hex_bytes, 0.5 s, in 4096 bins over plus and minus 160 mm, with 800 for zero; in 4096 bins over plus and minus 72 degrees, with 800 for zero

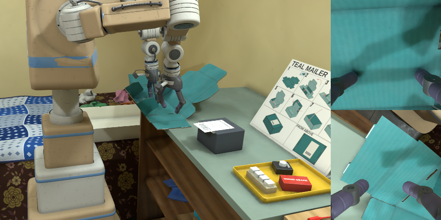R 45 446 1269, 4 97 25, -80 -12 59, 43, tips 0 -30 146, 0 29 146. L -25 499 1508, 10 99 3, -31 0 95, 73, tips 0 46 146, 0 -44 145. Base. Camera 1336, 2 34 94, 100 -5 0

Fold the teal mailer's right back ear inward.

6145A98C86B66BE3DBDD080089F7EB8007517DF8017FC7FF8008008006DB8008008008007EF7FF800800800
